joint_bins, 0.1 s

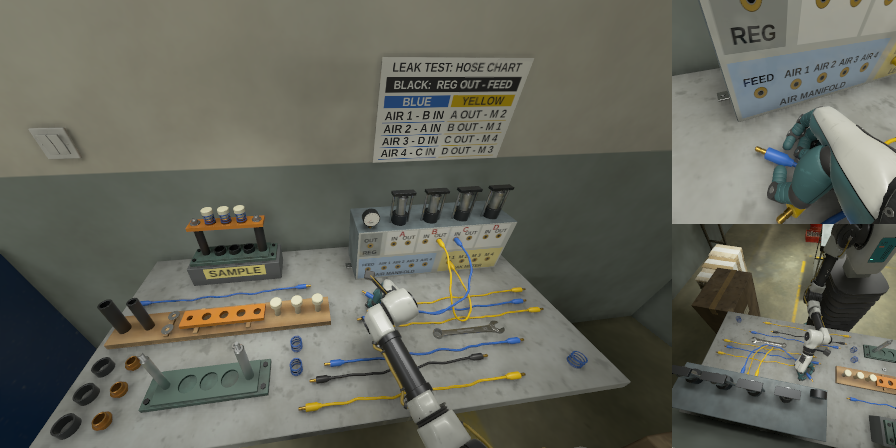R joints 7 15 94 -5 -55 74, 534 -353 838, 46 30 -84, 54 -84 0, 13, tips 17 24 107, 18 62 108, 7 44 74, -10 40 66, -21 39 59. Torso joints 378. Base. Head -22 33. Camera 83 -37 1498, 77 -31 -56, -38 -93 1

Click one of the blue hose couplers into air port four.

128 128 128 128 128 128 31 128 128 128 128 127 128 128 128 128 128 128 128 128 128 128 128 128 128 128 128 128
